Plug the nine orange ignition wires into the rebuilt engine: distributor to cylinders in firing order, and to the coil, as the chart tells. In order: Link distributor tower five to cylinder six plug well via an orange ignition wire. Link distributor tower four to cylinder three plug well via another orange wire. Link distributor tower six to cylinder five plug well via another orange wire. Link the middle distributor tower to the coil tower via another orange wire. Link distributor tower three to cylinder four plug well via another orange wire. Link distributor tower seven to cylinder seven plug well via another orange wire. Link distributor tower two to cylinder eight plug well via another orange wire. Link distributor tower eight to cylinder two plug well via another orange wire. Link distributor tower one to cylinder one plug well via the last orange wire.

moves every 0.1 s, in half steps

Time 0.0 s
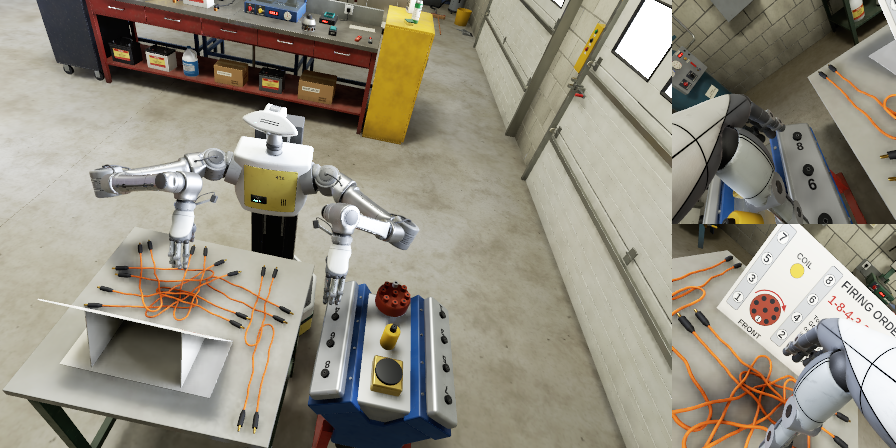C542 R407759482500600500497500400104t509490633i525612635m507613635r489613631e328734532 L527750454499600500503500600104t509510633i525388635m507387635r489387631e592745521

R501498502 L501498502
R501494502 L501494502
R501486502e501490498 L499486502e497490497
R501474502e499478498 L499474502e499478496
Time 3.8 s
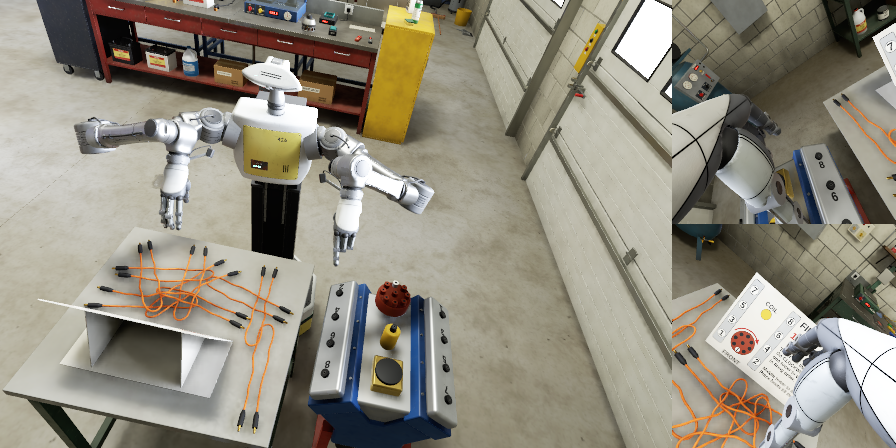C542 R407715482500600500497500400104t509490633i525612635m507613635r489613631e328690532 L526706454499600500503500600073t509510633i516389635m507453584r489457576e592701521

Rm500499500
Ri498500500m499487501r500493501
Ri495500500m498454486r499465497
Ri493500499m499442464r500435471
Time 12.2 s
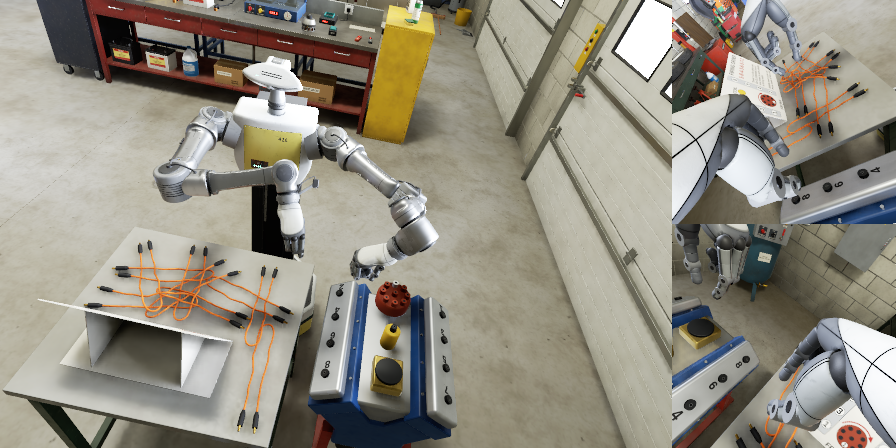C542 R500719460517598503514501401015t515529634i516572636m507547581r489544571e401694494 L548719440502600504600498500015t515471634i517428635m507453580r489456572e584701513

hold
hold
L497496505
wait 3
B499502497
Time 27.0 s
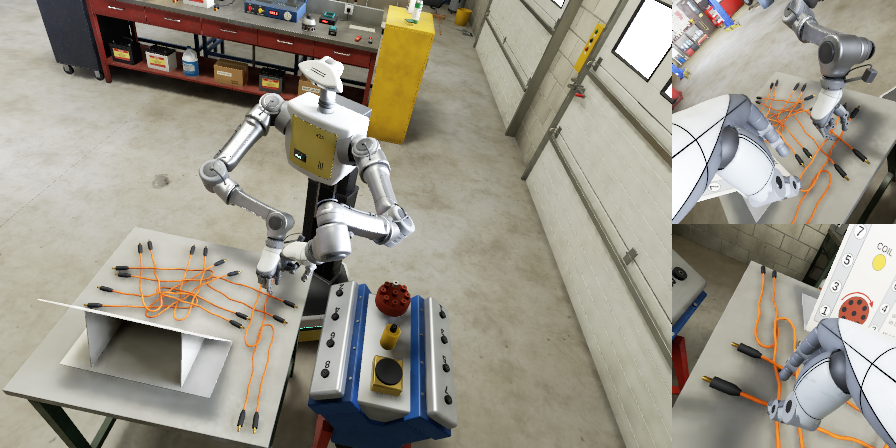C542 R481786476517598494459501409015t515529634i516573636m507547580r489543571e413735560 L500719436504600501585498448015t515471634i517428635m507453580r489456572e570701480

R506502500
R515506496500498500500
R530516490500496500500
R542522485498494501500
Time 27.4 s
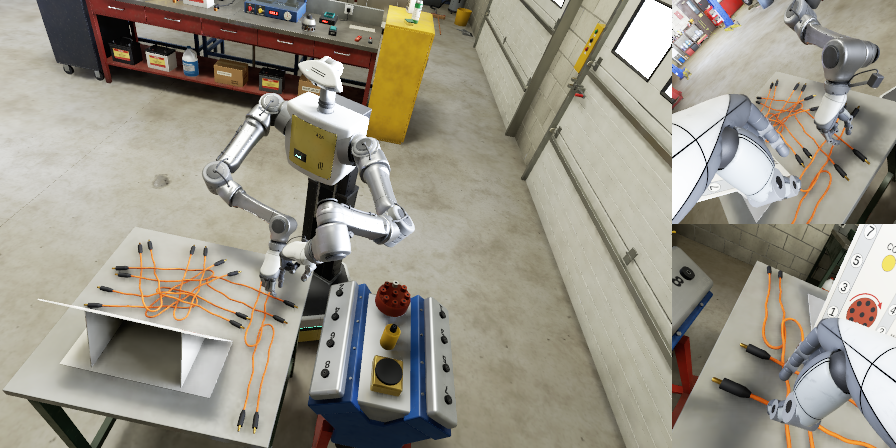C542 R485789474517598494461501408015t515529634i516573636m507547580r489543571e417736559 L500719436504600501585497448015t515471634i517428635m507453580r489456572e570701480

R547528482498494501500e549508481
R545530482501496502500
R536530489500496500500
R525532493
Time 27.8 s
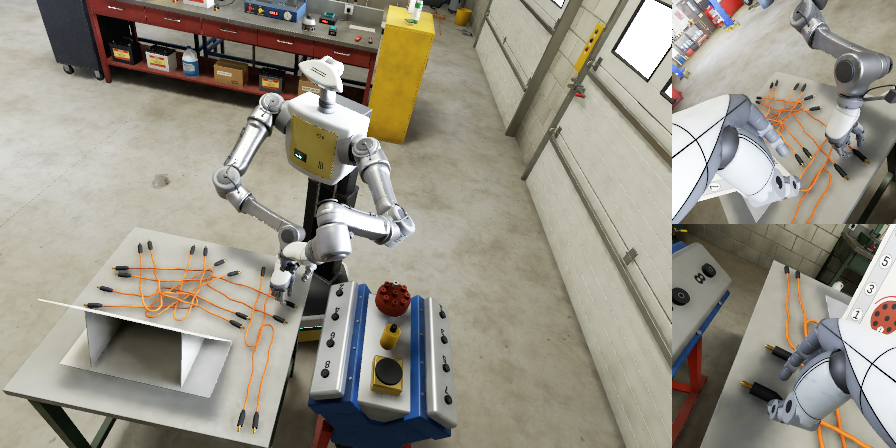C542 R494796471516599495464501407015t515529634i516573636m507547580r489543571e426738556 L501719436504600501585497448015t515471634i517428635m507453580r489456572e570701480

R514528496
R506524500
R503516503
R499508504
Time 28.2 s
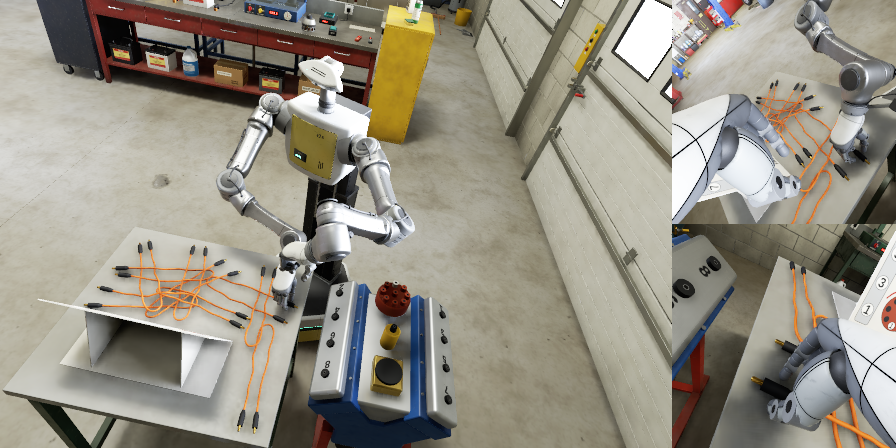C542 R495801470516599495464501407015t515529634i516573636m507547580r489543571e429741556 L500719436504600501585497448015t515471634i517428635m507453580r489456572e570701480

hold
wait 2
Rt500503500i500496500
Rt500504500i500494500
Rt501504500
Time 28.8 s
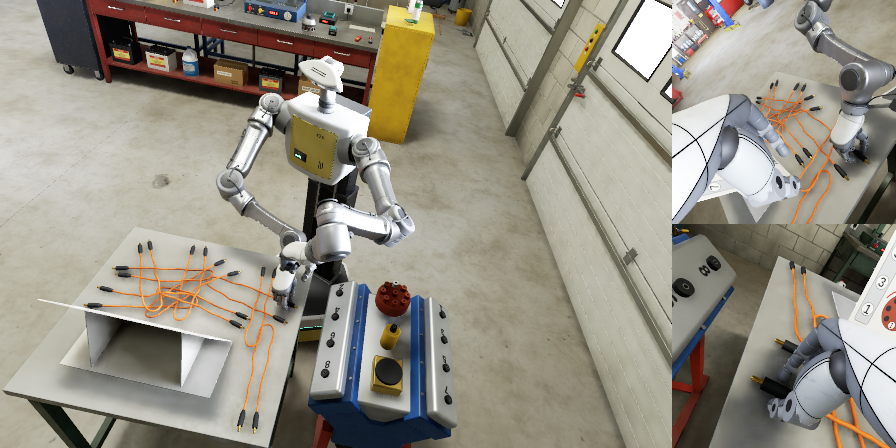C542 R495801470517598495464501407012t515531634i516570636m507547580r489543571e429741557 L500719436504600501585498448015t515471634i517428635m507453580r489456572e570701480

Rt501504500i501494500
Rt501504500i501494500
Ri501494500
Rt500501500
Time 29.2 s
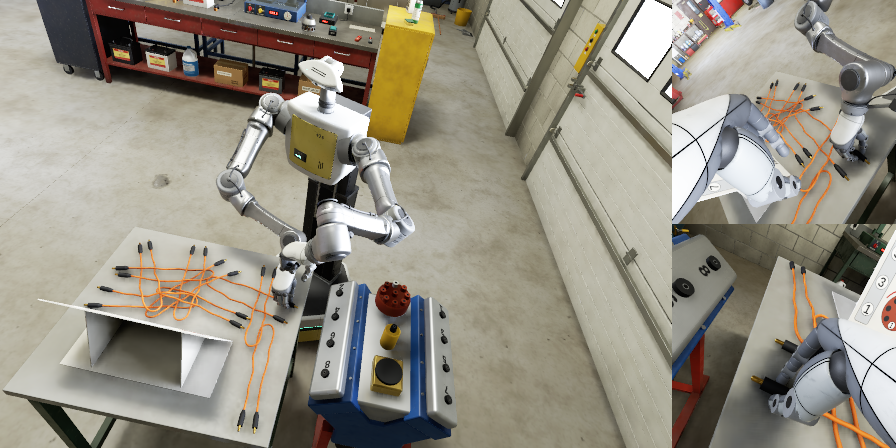C542 R495801470517598495464501407005t516535634i517564636m507547580r489543571e429741557 L500719436504600501585497448015t515471634i517428635m507453580r489456572e570701480

Rt501512496i502487495m500500499r500500499
Rt503525490i505475488m500500496r500500497
Rt504535484i506467482
Rt504534484m500500497r500500497
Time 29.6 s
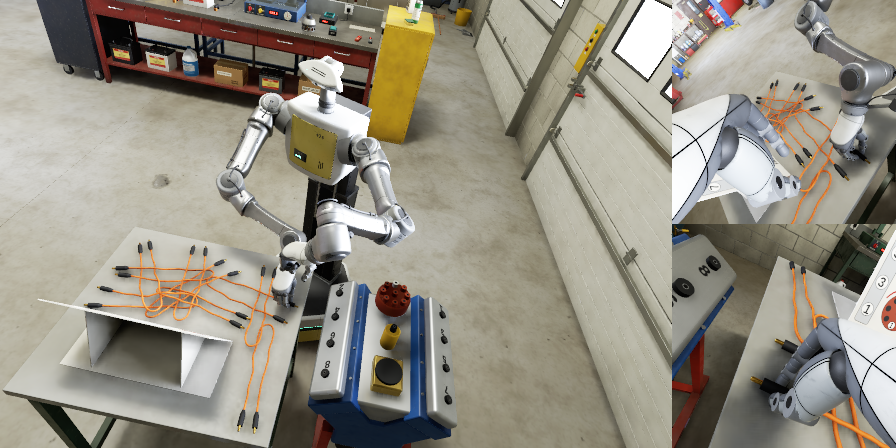C542 R495801470516598495464501407000t516537633i518560634m507548577r489543569e429741557 L500719436504600501585498448015t515471634i517428635m507453580r489456572e570701480

Rt504533485m500500497r500500497
Rt504532485m500500497r500500497
Rt503532485m500500497r500500497
Rt503532485m500500497r500501497
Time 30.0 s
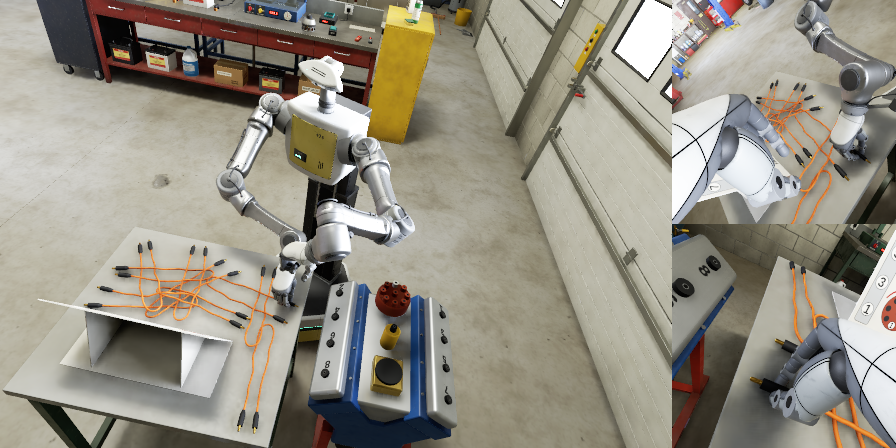C542 R495801470516598495464501407000t517538633i518559634m507548574r489543565e429741557 L500719436504600501585497448015t515471634i517428635m507453580r489456572e570701480

Rt503532485m500500497r500501497
Rt503532485m500500497r500501497
R499498502t503532485m500500497r500501498
R499496502t503532485m500500497
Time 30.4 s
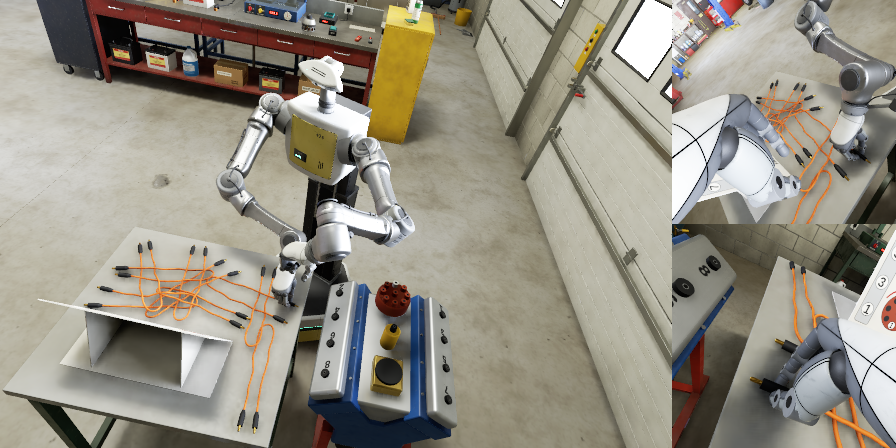C542 R495801470516598495464501407000t517538633i518559634m507548570r489545561e429741557 L500719436504600501585497448015t515471634i517428635m507453580r489456572e570701480

R499490502t503532485m500501498r500502499
R501478502t503532485
R501462502t503532485e495476489
R499458502t504532485
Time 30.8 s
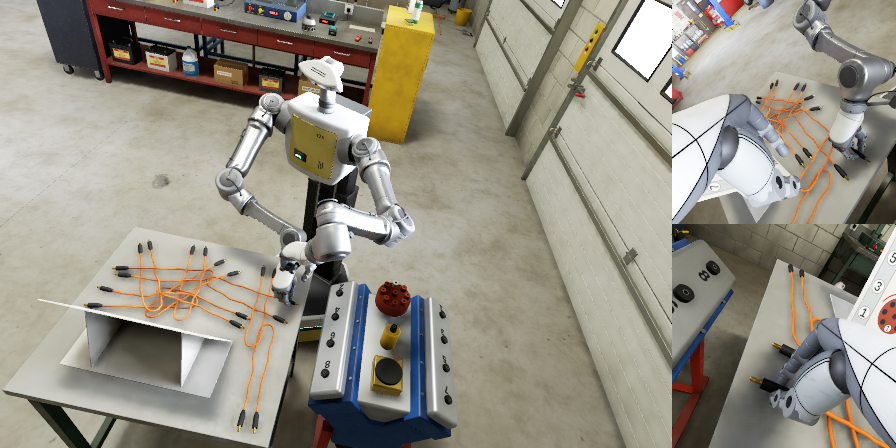C542 R495797470516598495464501407000t517538633i518559634m507549568r489547560e428739556 L500719436504600501585498448015t515471634i517428635m507453580r489456572e570701480

R499464504t504532485
R499478502t504532485
R501490502t504532485
R501496502t504532485
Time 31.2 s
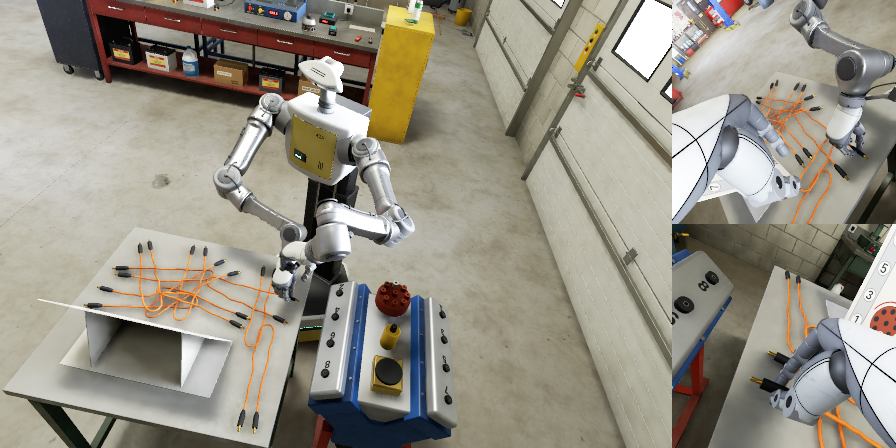C542 R495792470517598495464501407000t517539633i518559634m507549568r489547560e427736555 L500719436504600501585498448015t515471634i517428635m507453580r489456572e570701480

Rt504532485
Rt504532485
Rt504532485
Rt504532485i505471484
Rt504532485
R499492502t504532485
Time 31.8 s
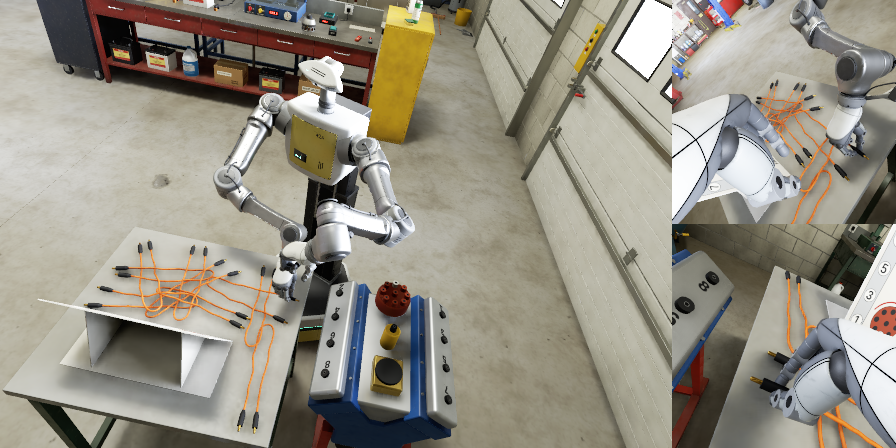C542 R495792470517598495464501407000t517539633i518559634m507549568r489547560e427736555 L500719436504600501585497448015t515471634i517428635m507453580r489456572e570701480

R498482501498500499500t504532485
R496468499495500495500t504532485
R493454496492500494500t504532485
R492436492490498492500t504532485
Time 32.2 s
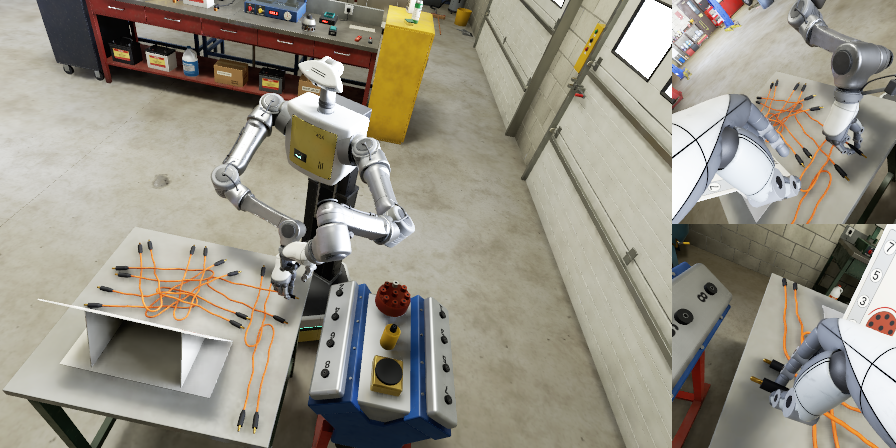C542 R494786469519598492464499407000t517539633i518559634m507549568r489547560e425735555 L500719436504600501585498448015t515471634i517428635m507453580r489456572e570701480

R491422490487498491500t504532485e475472498
R489414488487498489500t504532485e473468499
R489410488485500489500t504532485e474474503
R487410489485500489500t504532485e476474502
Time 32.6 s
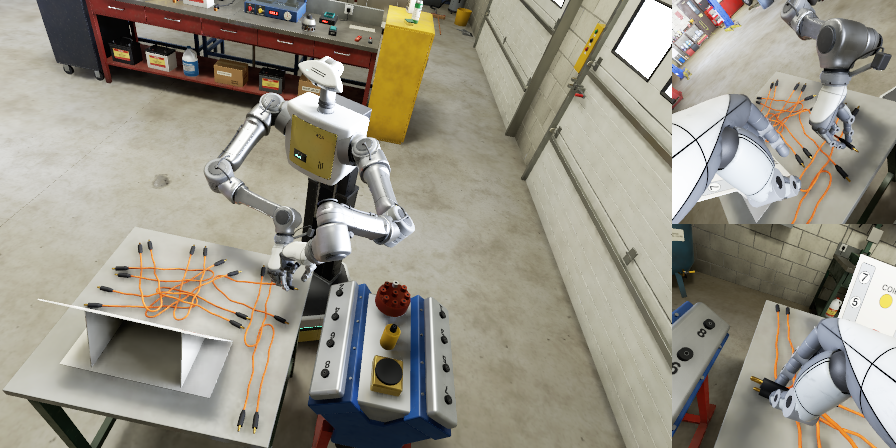C542 R493769466526595483465493407000t517539633i518559634m507549568r489547560e419729555 L500719436504600501585498448015t515471634i517428635m507453580r489456572e570701480

R485410491483498490500t504532485e474474503
R482412494483498492500t504532485e474476505
R479414499483500492500t504532485e470478510
R474414505483500492500t504532485
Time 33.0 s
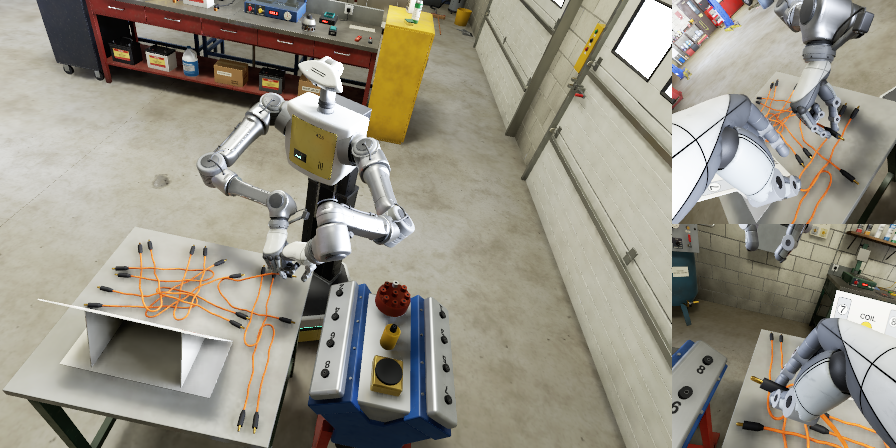C542 R489751463532590472465484408000t517539633i518559634m507549568r489547560e413724556 L500719436504600502585498448015t515471634i517428635m507453580r489456572e570701480

R470416510481498492500t504532485
R462418514482498494500t504532485
R459420519482500494500t504532485e457482524
R458420521482500494500t504532485
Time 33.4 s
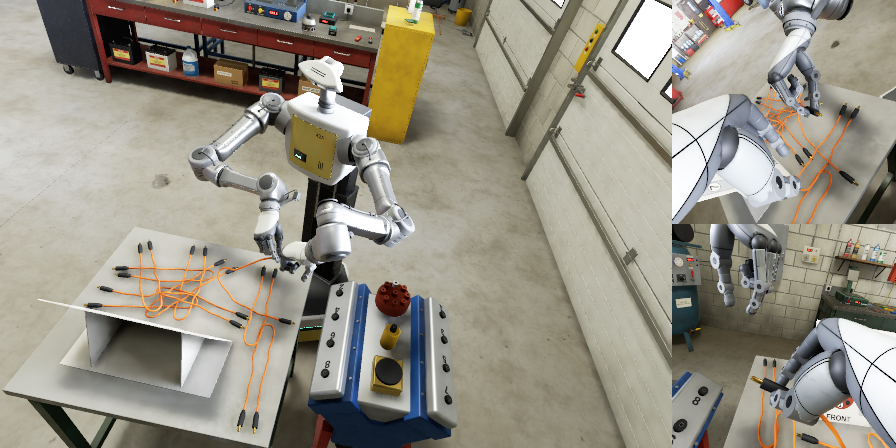C542 R483736464536585462465475410000t517539633i518559634m507549568r489547560e404720561 L500719436504600502585498448015t515471634i517428635m507453580r489456572e570701480

R458420521483498496500t504532485
R458420521483498496500t504532485
R458420521483500496500t505532485e463484526
R458422521481500499500t505532485e463478526
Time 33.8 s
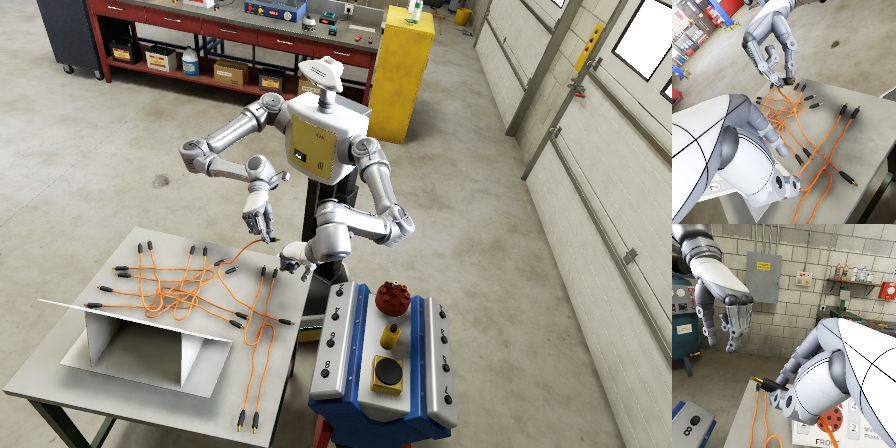C542 R474717468539578451464464414000t517539633i518559634m507549568r489547560e395717566 L500719436504600502585498448015t515471634i517428635m507453580r489456572e570701480

R458420521481500499500t505532485
R458420521481500499500t505532485
R458422521481500499500t505532485
R458422521481500499500t505532485e472480526
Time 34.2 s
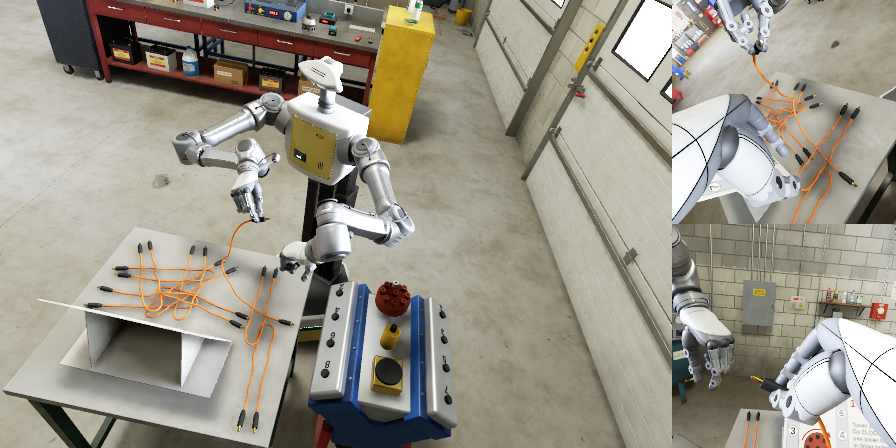C542 R465701471540570441463453420000t517539633i518559634m507549568r489547560e389713571 L500719436504600501585498448015t515471634i517428635m507453580r489456572e570701480

R458420521482500501500t505532485e470478528
R458420521482500501500t505532485e472478528
R458420521482500501500t505532485e474480527
R458420521482500503500t505532485e477480524
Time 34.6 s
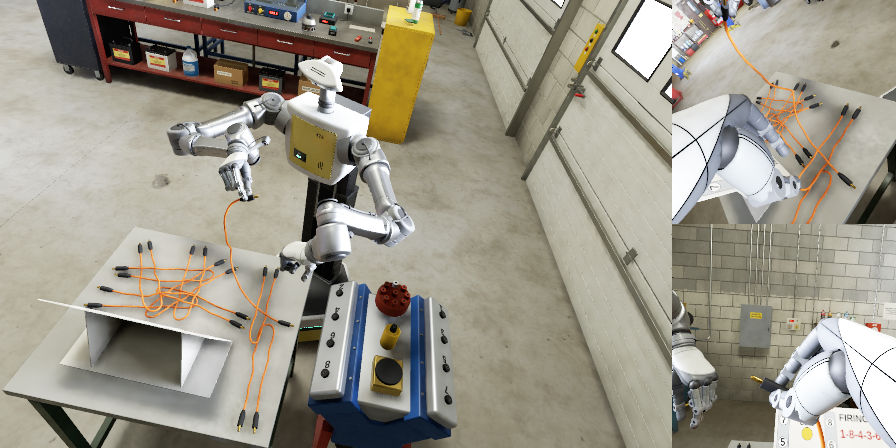C542 R456684474540562432463443426000t517539633i518559634m507549568r489547560e382708577 L500719436504600501585498448015t515471634i517428635m507453580r489456572e570701480

R458420521480500503500t505532485e479482524
R461422518482502501500t505532485e483482521
R465424517484502502500t505532485e488480516
R473426515488500501500t505532485i506471485e490472511
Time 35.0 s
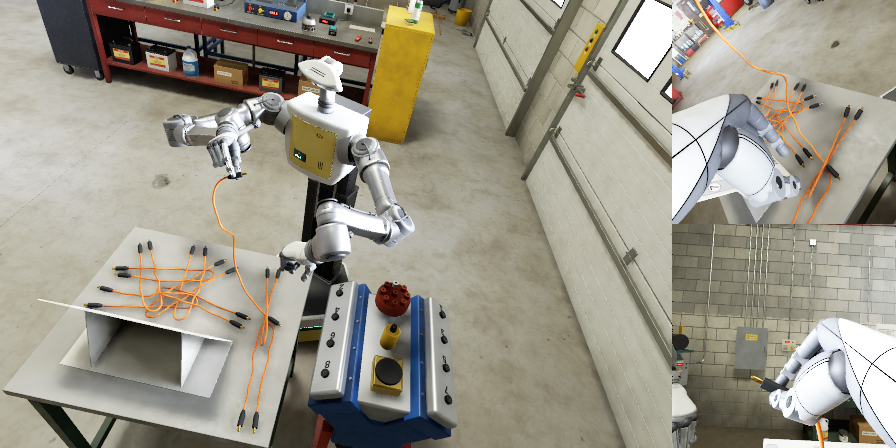C542 R448668477539554425464434434000t517539633i518559634m507549568r489547560e379703581 L500719436504600501585497448015t515471634i517428635m507453580r489456572e570701480

R483430513490500501500t505532485e493468506
R488434509t505532484
R493436506496500501500t505532485
R497436505t505532484
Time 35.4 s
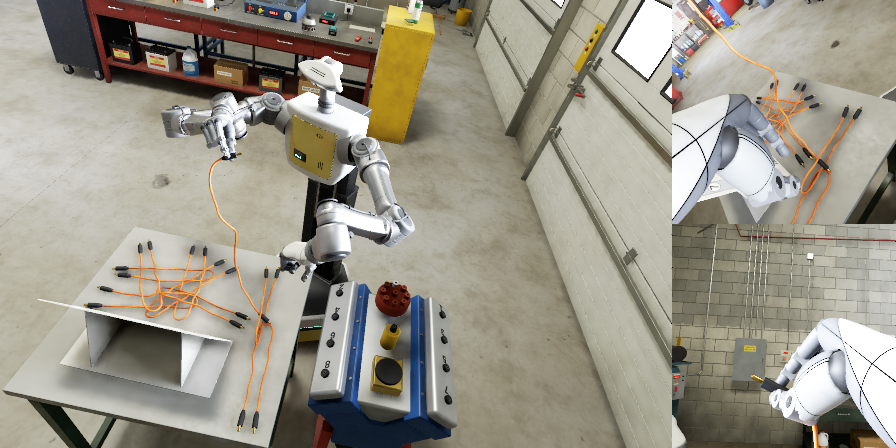C542 R445655478539550423464431437000t517539633i518559634m507549568r489547560e378695582 L500719436504600501585498448015t515471634i517428635m507453580r489456572e570701480

R499438504t505532485
R499438504t505532484
R499438504t505532485e508452498
R500438506t505532484
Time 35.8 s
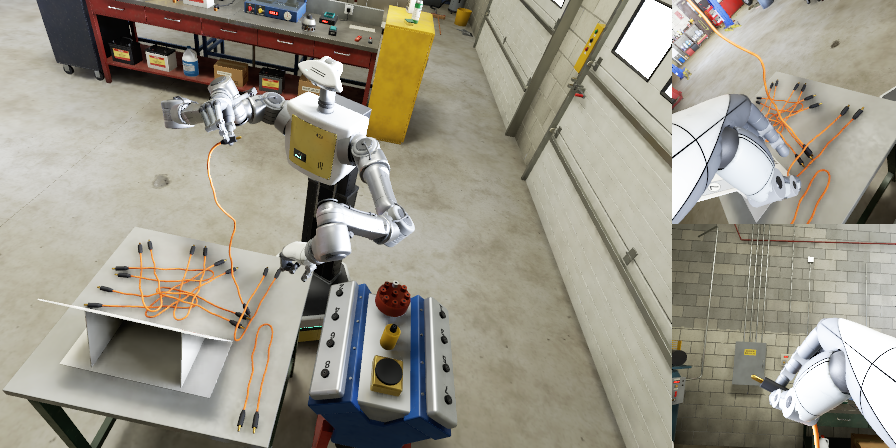C542 R445641478539550423464431437000t517539633i518559634m507549568r489547560e379685582 L500719436504600501585497448015t515471634i517428635m507453580r489456572e570701480

R500440506t505532484
R499448504t505532484
R501456504t505532485
R501470504t504532485
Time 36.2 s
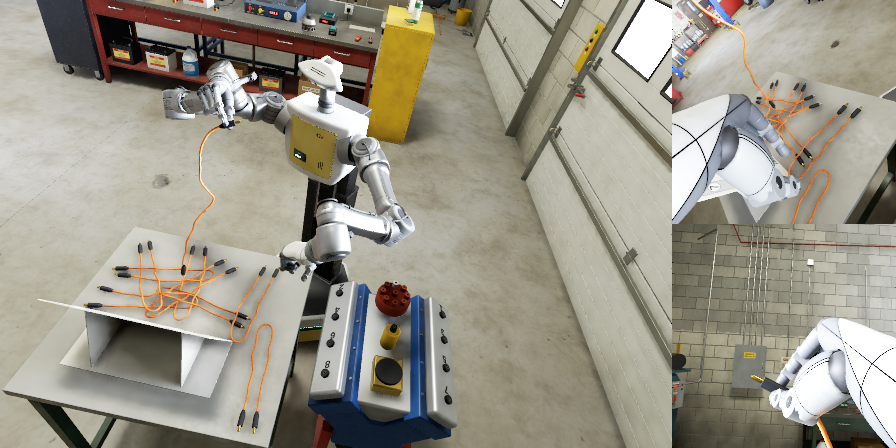C542 R445631478539550422464431437000t517539633i518559635m507549568r489547560e381677582 L500719436504600501585497448015t515471634i517428635m507453580r489456572e570701480

R499480504t504532485
R499488504t504532484
Rt504532484
Rt504532484
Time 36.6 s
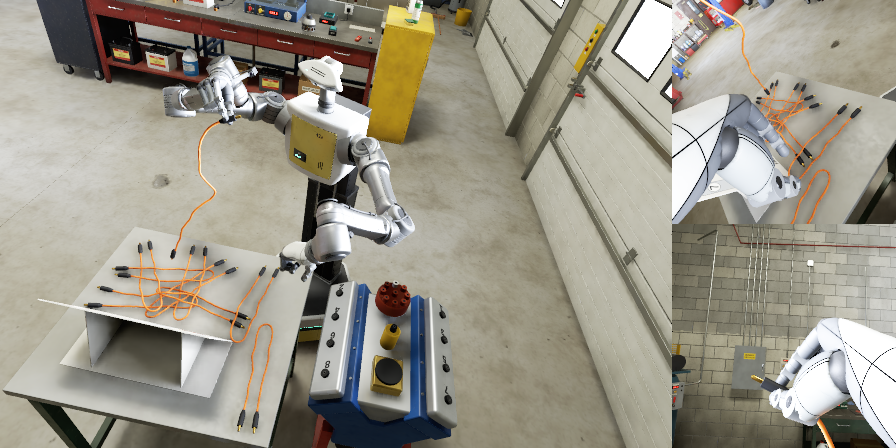C542 R445628478538550422465430438000t517539633i518559635m507549568r489547560e382675581 L500719436504600501585497448015t515471634i517428635m507453580r489456572e570701480

Rt504532484
Rt504532485
Rt504532485
Rt504532485
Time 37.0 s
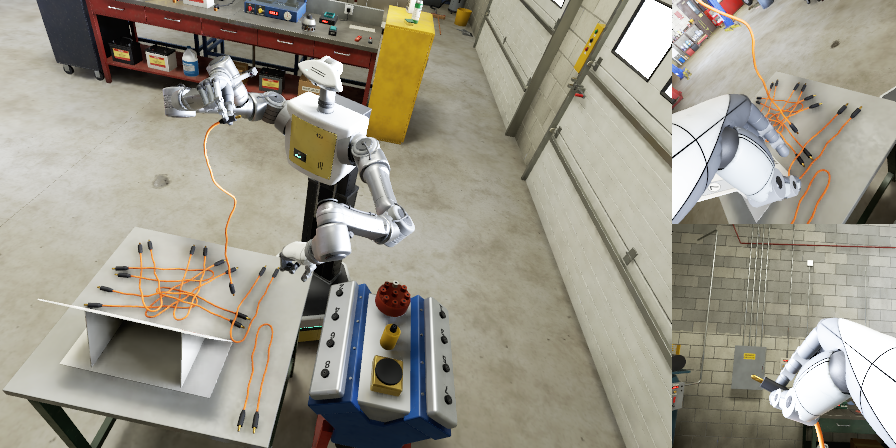C542 R445628478538550422464430438000t517539633i518559635m507549568r489547560e382675581 L500719436504600501585498448015t515471634i517428635m507453580r489456572e570701480

R498498507t504532485
Rt504532485
Rt504532485
Rt504532485
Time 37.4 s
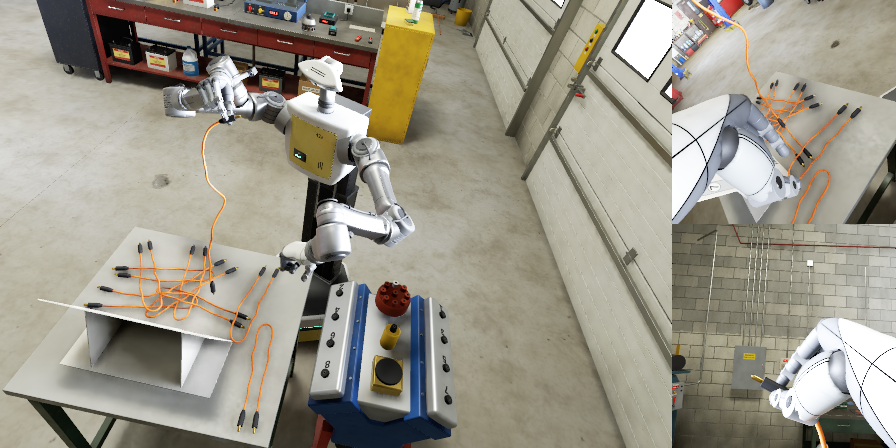C542 R445628478538550422464430438000t517539633i518559635m507549568r489547560e382675582 L500719436504600501585497448015t515471634i517428635m507453580r489456572e570701480

Rt504532485
Rt504532485
Rt504532485
Rt504532485
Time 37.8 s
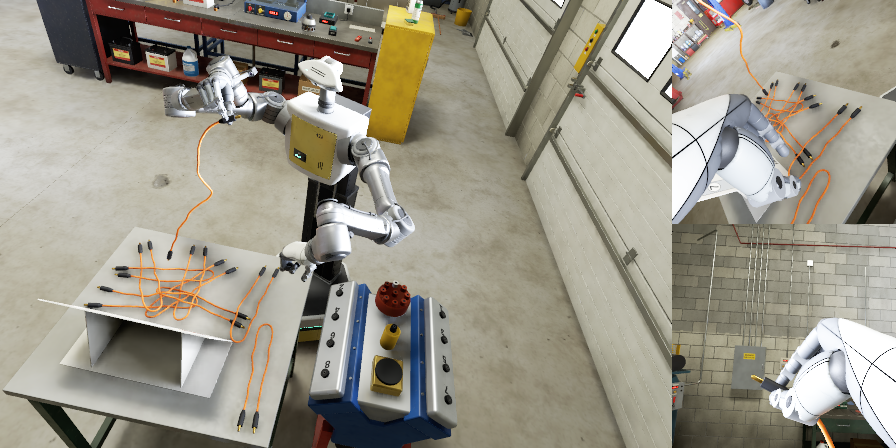C542 R445628478538550422464430438000t517539633i518559635m507549568r489547560e382675581 L500719436504600501585498448015t515471634i517428635m507453580r489456572e570701480

Rt504532485
Rt504532485
Rt504532485
Rt504532485
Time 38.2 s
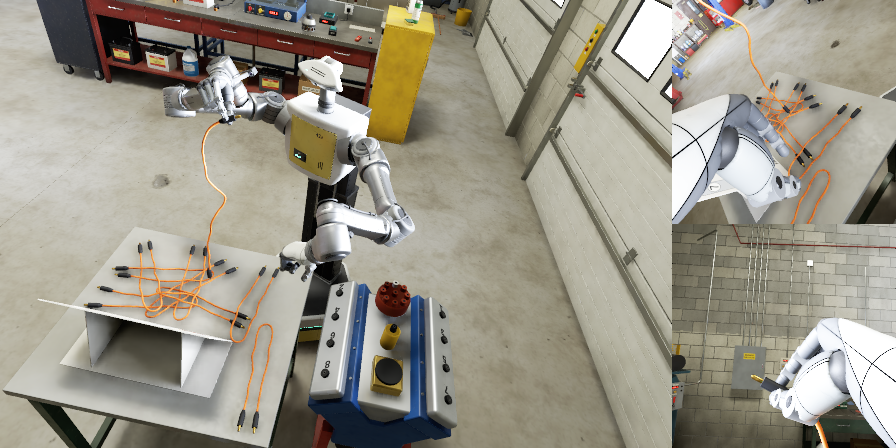C542 R445628478538550422464430438000t517539633i518559635m507549568r489547560e382675581 L500719436504600501585497448015t515471634i517428635m507453580r489456572e570701480

Rt504532485
Rt504532485
Rt504532485
Rt504532485
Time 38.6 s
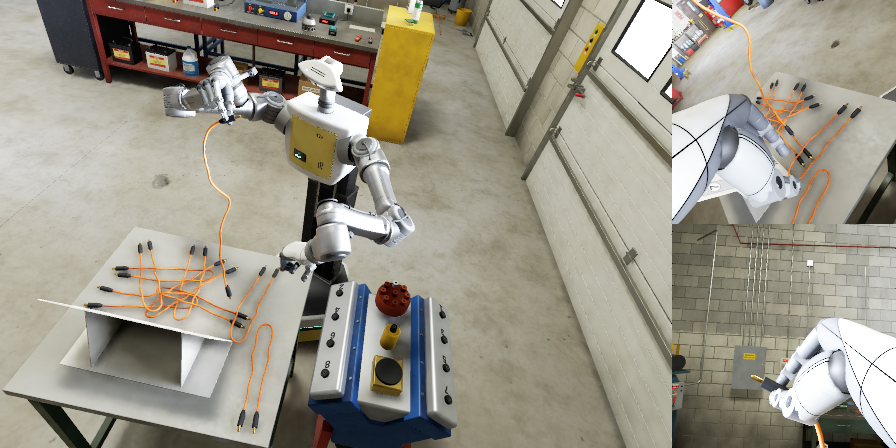C542 R445628478538550422464430438000t517539633i518559635m507549568r489547560e382675581 L500719436504600501585497448015t515471634i517428635m507453580r489456572e570701480

Rt504532485
Rt504532485
Rt504532485
Rt504532485
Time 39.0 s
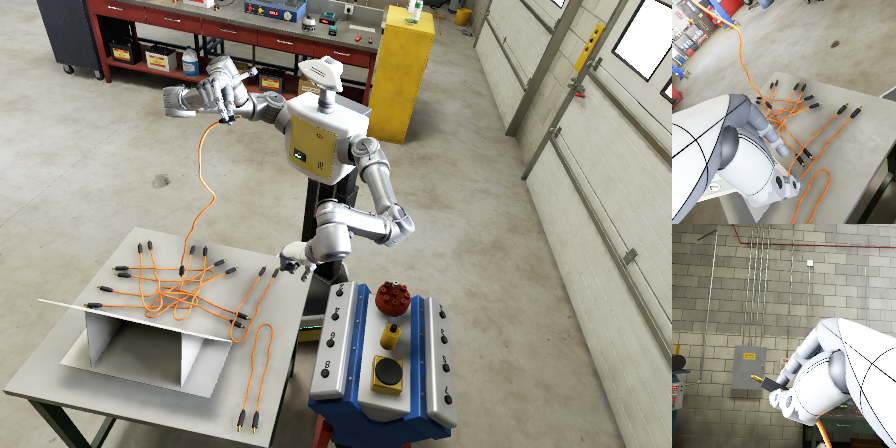C542 R445628478538550422464430438000t517539633i518559635m507549568r489547560e382675581 L500719436504600501585497448015t515471634i517428635m507453580r489456572e570701480

Rt504532485
Rt504532485
Rt504532485
Rt504532485
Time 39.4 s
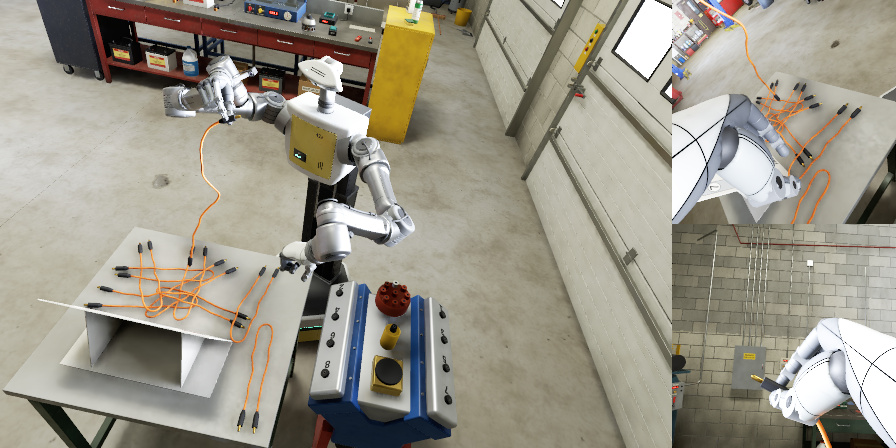C542 R445628478538550422464430438000t517539633i518559635m507549568r489547560e382675581 L500719436504600501585497448015t515471634i517428635m507453580r489456572e570701480

Rt504532485
Rt504532485
Rt504532485
Rt504532485
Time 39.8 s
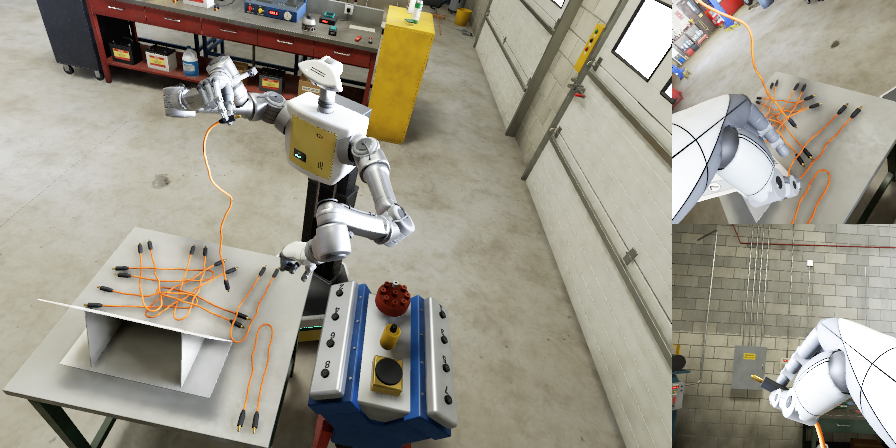C542 R445628478538550422464430438000t517539633i518559635m507549568r489547560e382675581 L500719436504600501585497448015t515471634i517428635m507453580r489456572e570701480

Rt504532485
Rt504532485i506470484
Rt504532485
Rt504532485
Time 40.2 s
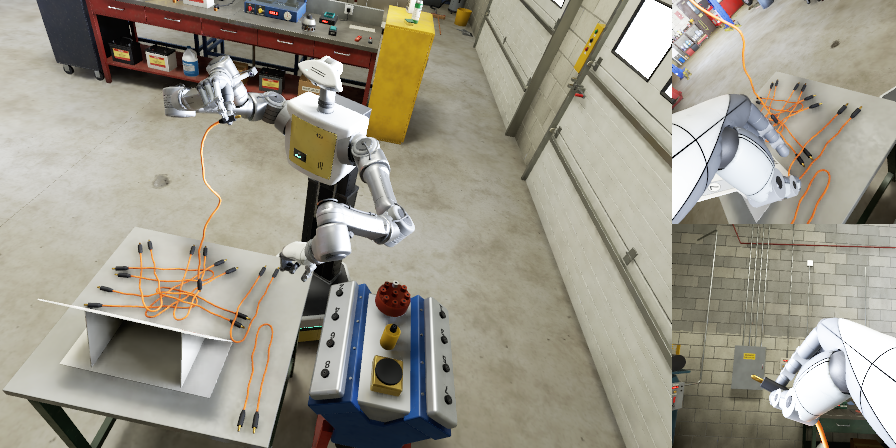C542 R445628478538550422464430438000t517539633i518559635m507549568r489547560e382675581 L500719436504600501585497448015t515471634i517428635m507453580r489456572e570701480

Rt504532485
Rt504532485
Rt504532485
Rt504532485
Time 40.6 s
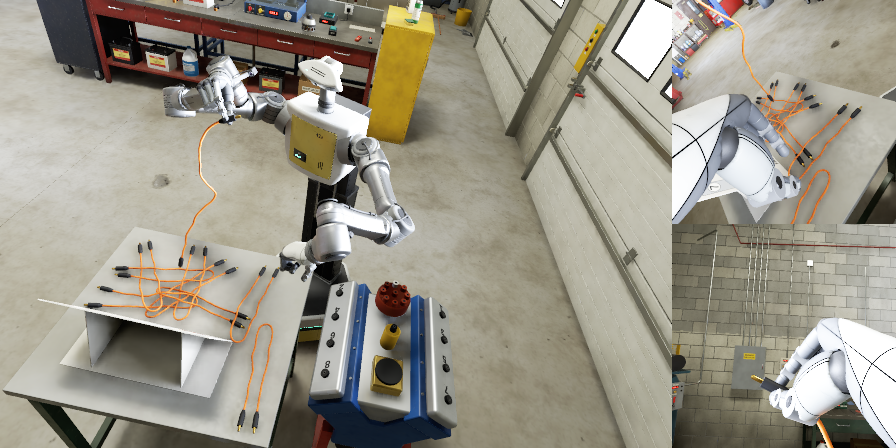C542 R445628478538550422464430438000t517539633i518559635m507549568r489547560e382675581 L500719436504600501585497448015t515471634i517428635m507453580r489456572e570701480

Rt504532485
Rt504532485
Rt504532485
Rt504532485
